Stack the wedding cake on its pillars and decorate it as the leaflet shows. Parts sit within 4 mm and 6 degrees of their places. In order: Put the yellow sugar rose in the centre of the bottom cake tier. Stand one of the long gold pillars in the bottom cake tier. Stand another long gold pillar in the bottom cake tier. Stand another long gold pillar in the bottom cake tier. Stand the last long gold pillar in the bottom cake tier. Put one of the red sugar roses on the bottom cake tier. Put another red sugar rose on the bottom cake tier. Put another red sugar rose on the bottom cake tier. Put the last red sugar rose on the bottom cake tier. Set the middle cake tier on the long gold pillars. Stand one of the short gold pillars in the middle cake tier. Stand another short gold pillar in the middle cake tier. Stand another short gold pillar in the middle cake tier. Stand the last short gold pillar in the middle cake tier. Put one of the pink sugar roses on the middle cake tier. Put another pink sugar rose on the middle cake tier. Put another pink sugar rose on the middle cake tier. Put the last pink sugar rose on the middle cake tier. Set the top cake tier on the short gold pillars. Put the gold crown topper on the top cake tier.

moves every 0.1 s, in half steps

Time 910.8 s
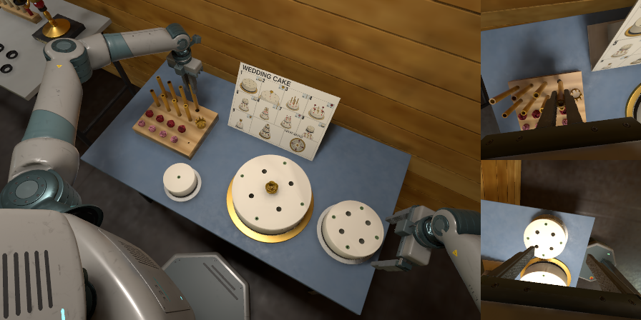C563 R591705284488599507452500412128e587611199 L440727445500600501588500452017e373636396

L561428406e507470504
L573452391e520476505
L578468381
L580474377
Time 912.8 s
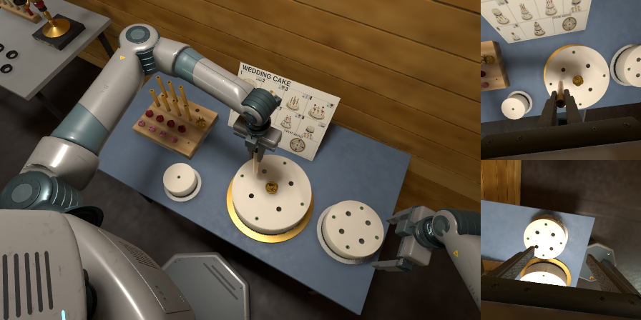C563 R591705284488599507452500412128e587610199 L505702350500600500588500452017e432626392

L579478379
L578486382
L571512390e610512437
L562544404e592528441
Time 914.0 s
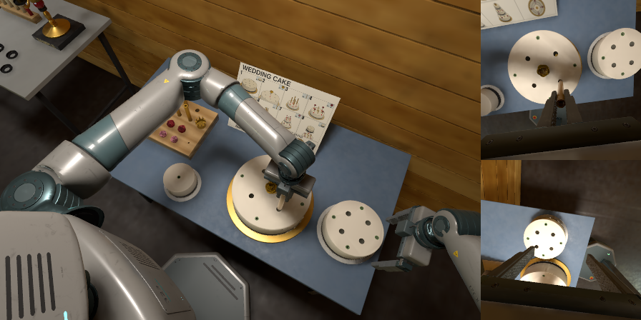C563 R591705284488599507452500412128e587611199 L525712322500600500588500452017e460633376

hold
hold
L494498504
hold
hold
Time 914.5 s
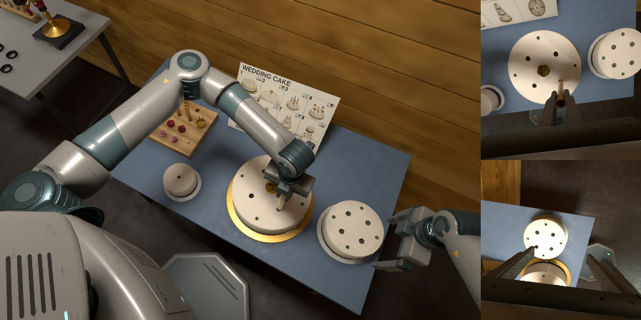C563 R591705284488599507452500412128e587611199 L524712322500600500588500452017e460633377

hold
hold
L496508500
L496518498
L496524498
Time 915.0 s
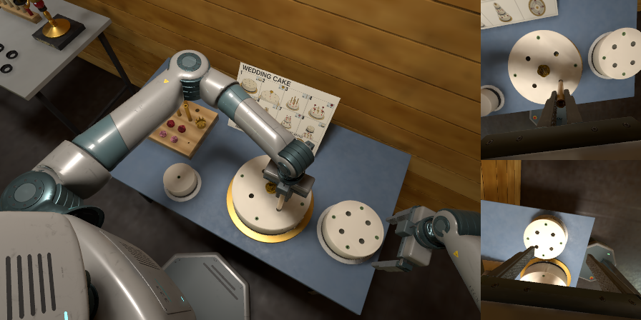C563 R591705284488599507452500412128e587611199 L524714322500600500588500452017e460634377

L498524499
L497520501
L496518500
L496518500
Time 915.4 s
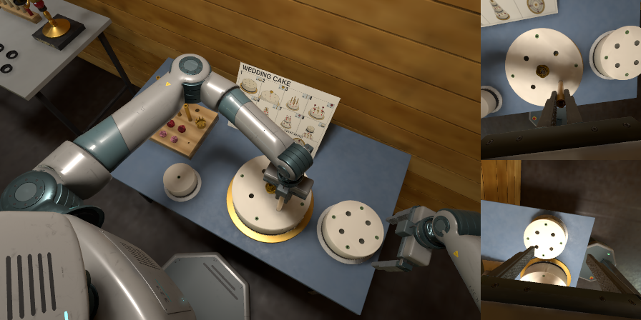C563 R591705284488599507452500412128e587611199 L524717322500600500588500452017e460637376

L496524500
L498536499
L498550499
L498566499
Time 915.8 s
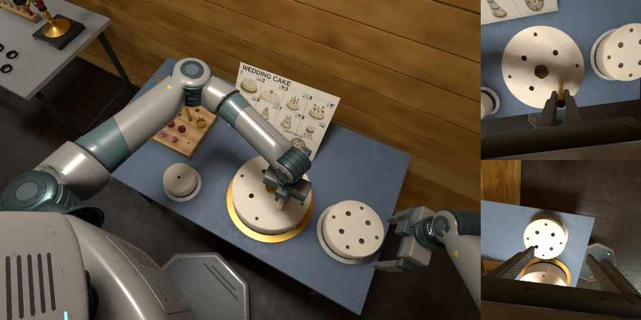C563 R591705284488599507452500412128e587611199 L524723322500600500588500452017e460640376

L497580501e504544488
L496586500e502550487
L497582501
L496566500
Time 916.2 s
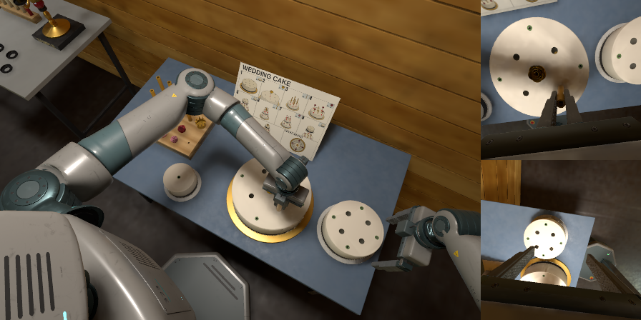C563 R591705284488599507452500412128e587611199 L524736322500600500588500452017e460648374

L497546501
L497526501
L498512499
hold
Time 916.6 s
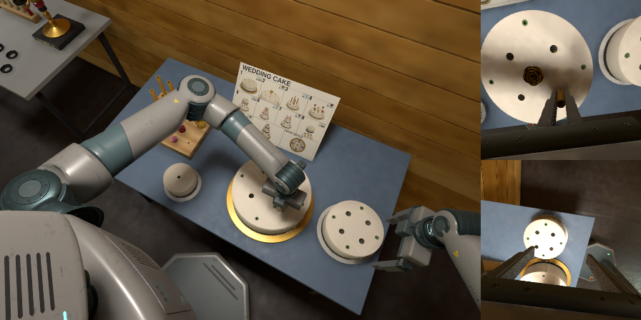C563 R591705284488599507452500412128e587611199 L524743322500600500588500452017e460652373

hold
hold
hold
L497500501500500500513
hold
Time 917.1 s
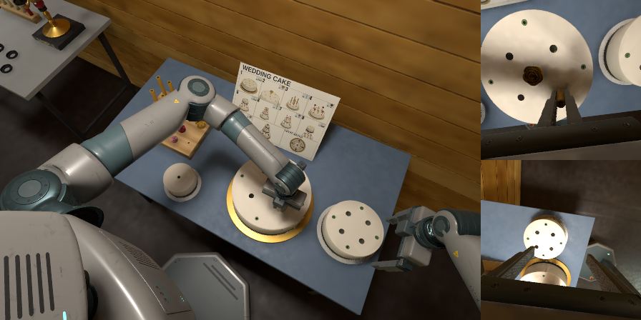C563 R591705284488599507452500412128e587611199 L524743322500600500588500452019e460652373

hold
hold
L496492498
L496470498
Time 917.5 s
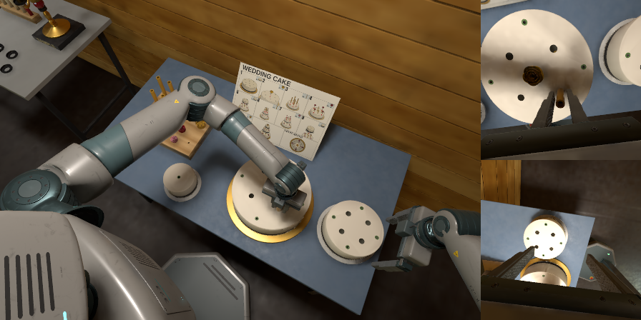C563 R591705284488599507452500412128e587611199 L524743322500600500588500452030e460652373

L497442501
L496406503e499440515
L492380507
L480372521
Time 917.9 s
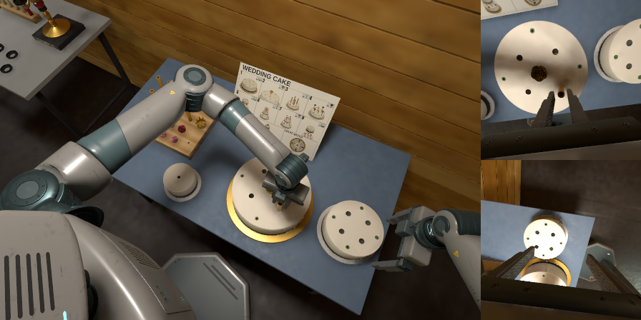C563 R591705284488599507452500412128e587610199 L524728323500600500588500452030e460644375

L466380541
L445410569
L429442592
L414474607e390478563
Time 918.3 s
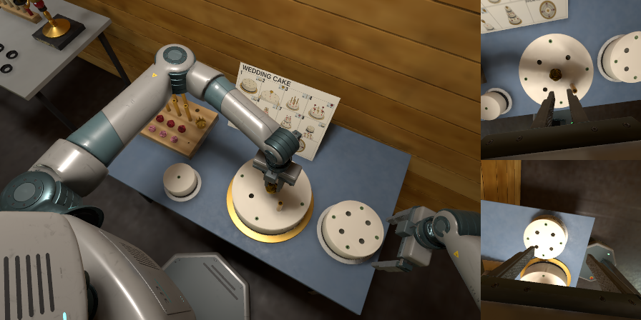C563 R591705284488599507452500412128e587610199 L516714334500600500588500452030e450634383

L412496612e383486559
L411506614
L412512612
L412512612
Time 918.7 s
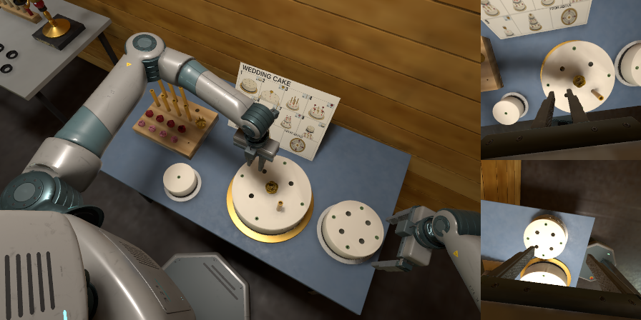C563 R591705284488599507452500412128e587611199 L502715353500600500588500452030e430633392

L411514614
L410512616e382498525
L410512616500500500506e383500519
L411512614e385496514
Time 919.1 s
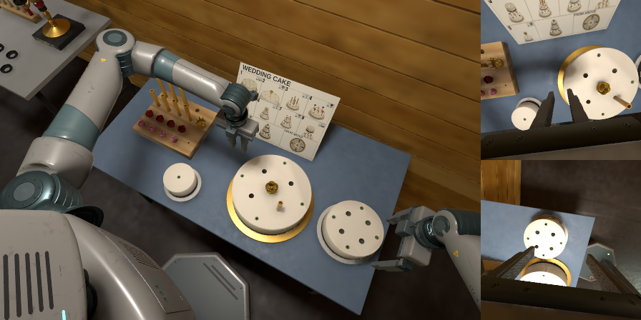C563 R591705284488599507452500412128e587611199 L487717371500600500587500452036e410633397

L411514614e395500507
L411514614
L411512614
L411512614
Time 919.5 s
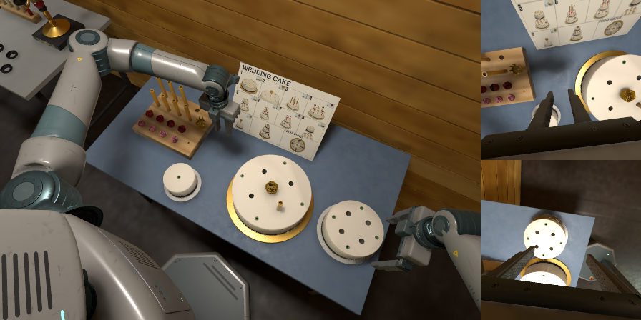C563 R591705284488599507452500412128e587610199 L473720390500600499587500452036e392633398

L412512612
L412512612e426502492
L412512612e439500492
L414512613e446500491
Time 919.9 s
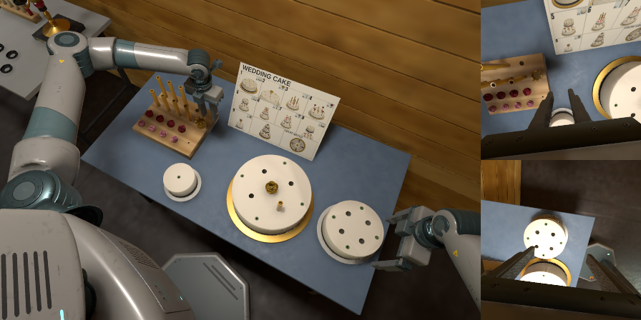C563 R591705284488599507452500412128e587610199 L459722409500600499587499452036e379633397

L414512613e451498491
L414512613
L411512614
L411510614
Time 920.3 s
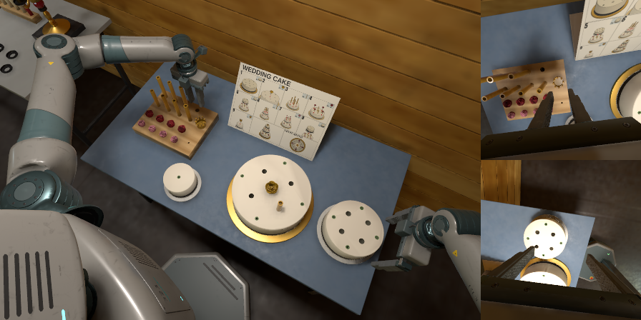C563 R591705284488599507452500412128e587611199 L445724428500600499587499452036e370633395

L412512612
L414512613e495506497
L415512610
L428510594
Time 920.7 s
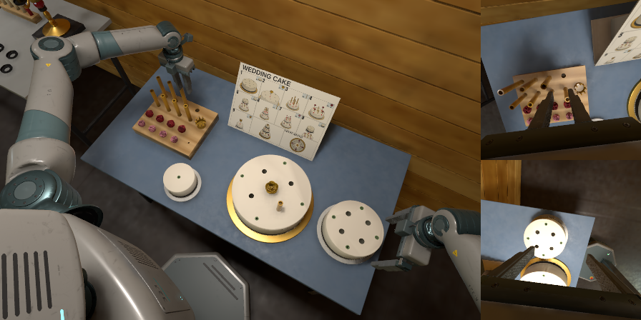C563 R591705284488599507452500412128e587611199 L431727446500600499588499452036e368635394

L443506572
L464502545
hold
hold
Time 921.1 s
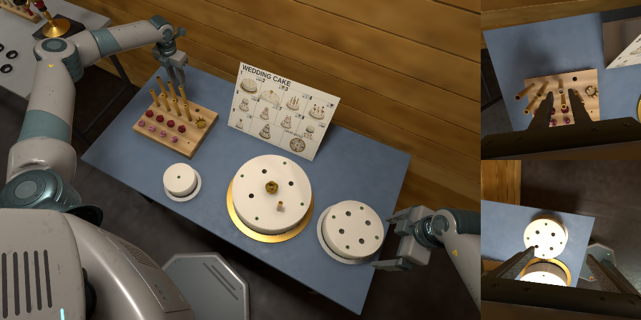C563 R591705284488599507452500412128e587611199 L425728454500600499587500452036e369636395

hold
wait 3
L502496496
L503496495
hold
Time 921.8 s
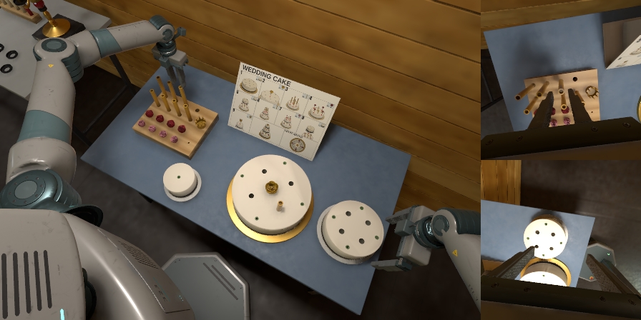C563 R591705284488599507452500412128e587611199 L426727454500600500588500452036e369636395

hold
L499498497
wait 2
L499520497
L498544499
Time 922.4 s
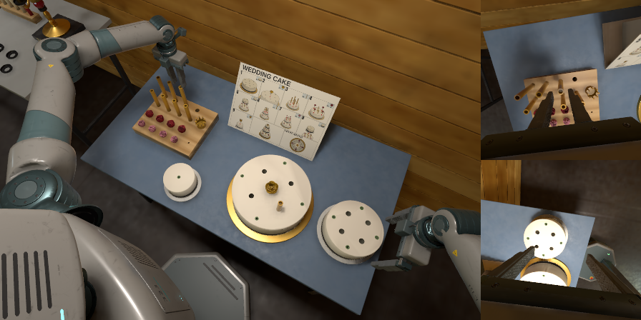C563 R591705284488599507452500412128e587611199 L426728454500600500588500452036e369636395

L499568497
L498576499
L499568497
L499552497e522522500
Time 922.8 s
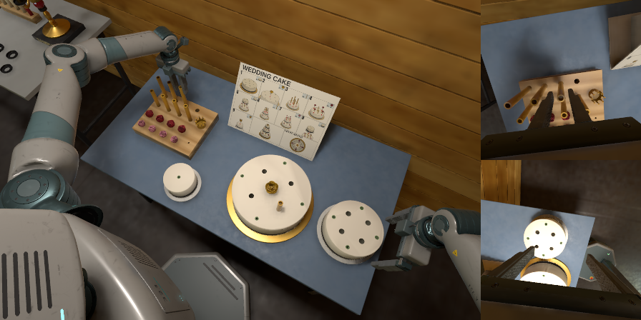C563 R591705284488599507452500412128e587611199 L426740454500600500587500452036e372642395

L499532497
L501518498
hold
L499502497
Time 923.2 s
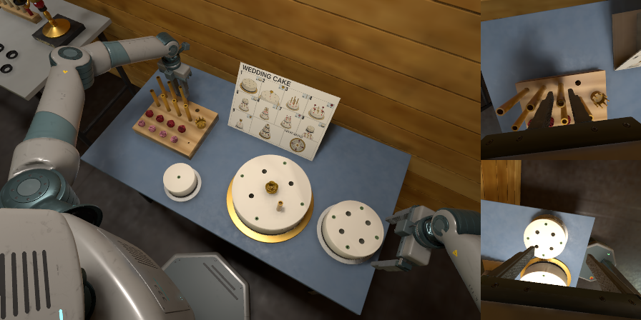C563 R591705284488599507452500412128e587610199 L426744454500600500588500452036e374643395

hold
L499498497500500500476
L499498497
hold
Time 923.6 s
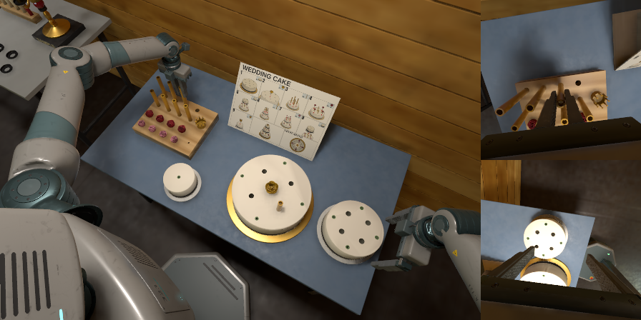C563 R591705284488599507452500412128e587610199 L426745454500600500588500452017e374643395

L499498497500500500493
hold
L499498497500500500492
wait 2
L499470497
L499440497
L502400496
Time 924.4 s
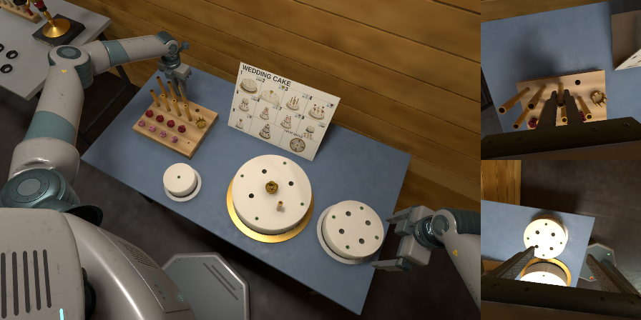C563 R591705284488599507452500412128e587610199 L426741454500600500588500452017e372642395

L509378487
L531380466e482450500
L556400443e498452504
L580432422e512468504
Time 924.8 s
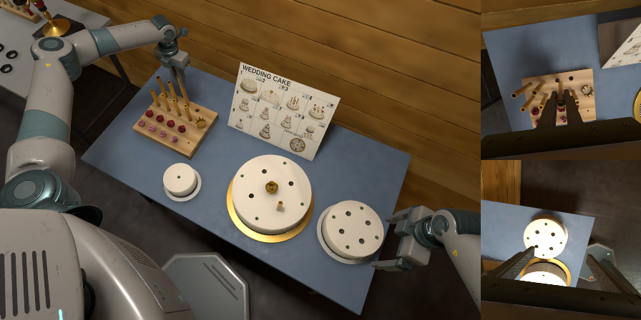C563 R590705284488599507452500412128e587611199 L430723450500600500588500452017e368634394

L594456407e525482508
L603474399e538492508
L602482397e546494512
L604482396
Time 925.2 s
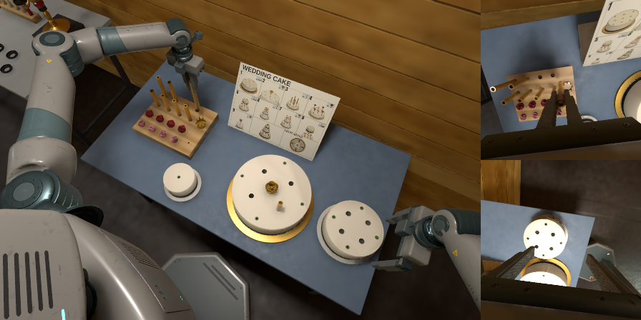C563 R591705284488599507452500412128e587610199 L446717435500600500588500452017e372631396

L604486396
L604482396
L604482396
L604484396e585494509
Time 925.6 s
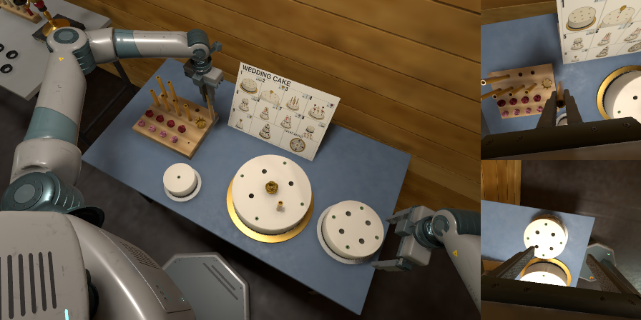C563 R591705284488599507452500412128e587611199 L463715418500600500588500452017e382630397

L603484398e589492507
L603484398e597492504
L603484398e603498501
L604484396e605500497
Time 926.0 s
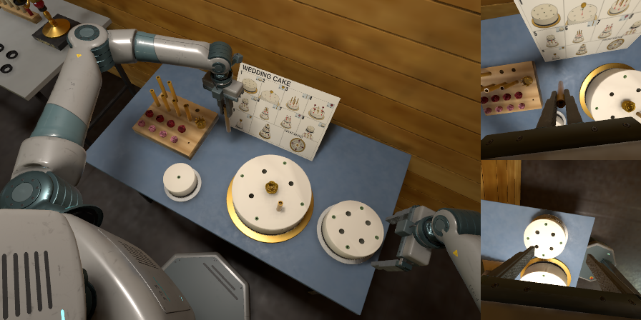C563 R591705284488599507452500412128e587610199 L480713402500600500588500452017e396629398

L604484396e609498493
L603484398e616496487
L603482398
L603482398
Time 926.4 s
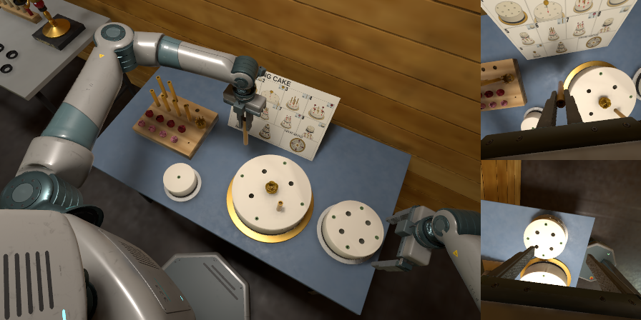C563 R591705284488599507452500412128e587611199 L497711385500600500588500452017e414628397

L603482398
L603484398
L602486397e622494459
L601484399
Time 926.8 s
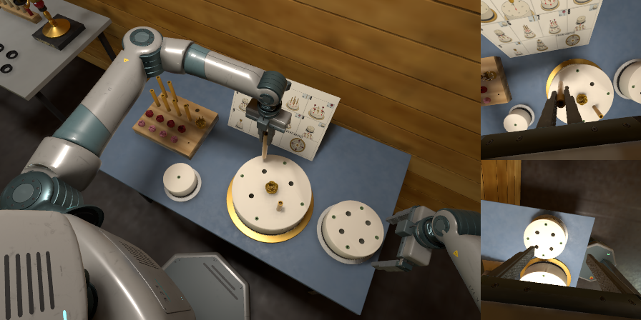C563 R591705284488599507452500412128e587611199 L515708369499600500588500452017e433628391

L601484399
L601490399
L595500405
L573522427501500498500
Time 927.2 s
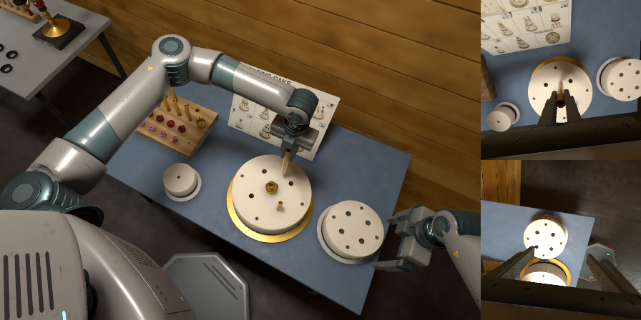C563 R591705284488599507452500412128e587610199 L531707352499600500588500452017e452628382

L546540454
L520538479
hold
hold
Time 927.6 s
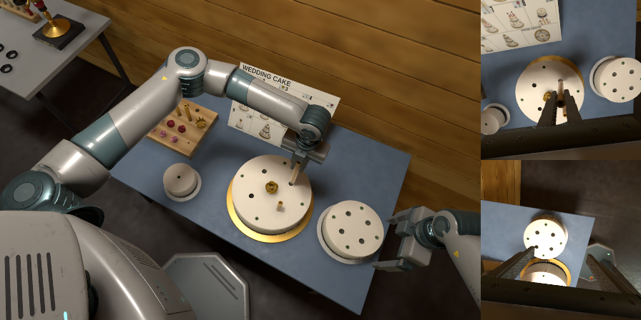C563 R591705284488599507452500412128e587610199 L538712346500600500588500452017e459632377

hold
hold
hold
hold
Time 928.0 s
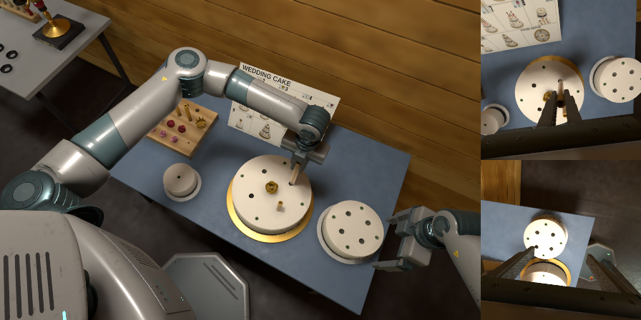C563 R591705284488599507452500412128e587610199 L538713346500600500588500452017e459632377

L495498502
hold
L495498502
hold
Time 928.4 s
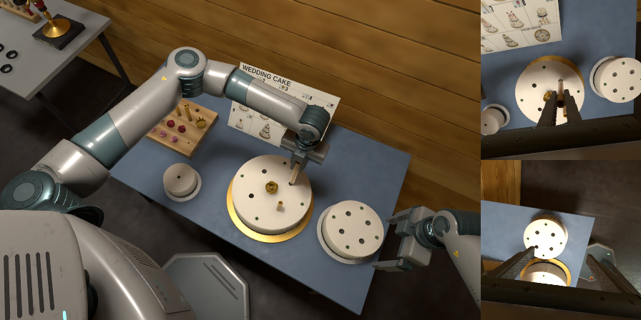C563 R591705284488599507452500412128e587610199 L537713347500600500588500452017e459632377

hold
L496508500
L495516502e504504497
L496522503e507510495
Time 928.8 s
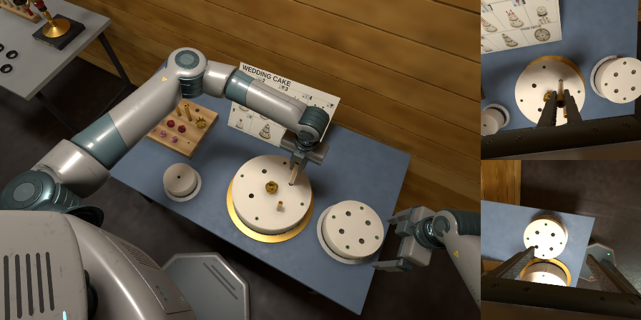C563 R591705284488599507452500412128e587610199 L537714347500600500588500452017e459633378

L497520501
L498520499
L496518498
L496520500
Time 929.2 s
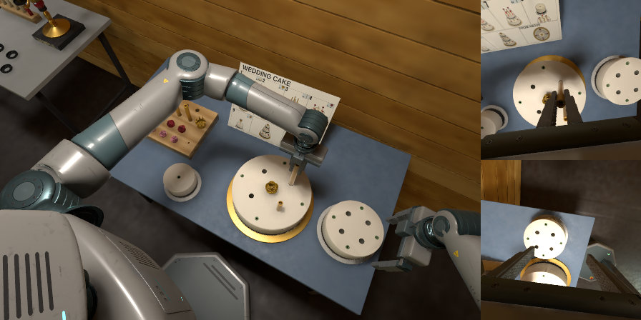C563 R591705284488599507452500412128e587610199 L537718347500600500588500452017e459634377

L497524501
L497536501
L498548499
L498566499
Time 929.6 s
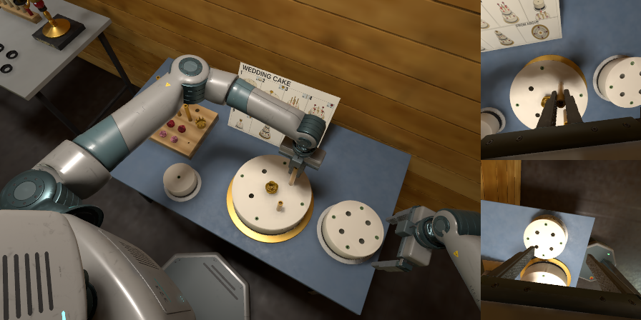C563 R591705284488599507452500412128e587610199 L537724347500600500588500452017e459638377

L498580499
L496586500e507550486
L496582498
L497564501
